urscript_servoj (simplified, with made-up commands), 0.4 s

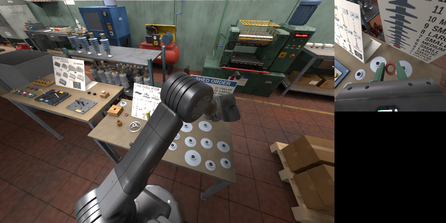R joints 114 54 57 49 60 88, -122 -665 208, 49 -50 -71, -70 -71 1, 30. Torso joints 459. Base. Head -62 45. Camera -135 -76 763, 33 -63 -71, -89 -46 0
servoj([1.9871, 0.9503, 0.9867, 0.8545, 1.0506, 1.5416])
rq_move(185)
set_torso([0.459])
set_base([0.000, 0.000, 0.0000])
set_head([-1.0886, 0.7837])

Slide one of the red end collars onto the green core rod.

servoj([1.9164, 0.7972, 1.1017, 0.8225, 1.2592, 1.4150])
rq_move(191)
set_base([0.000, 0.000, -0.0002])
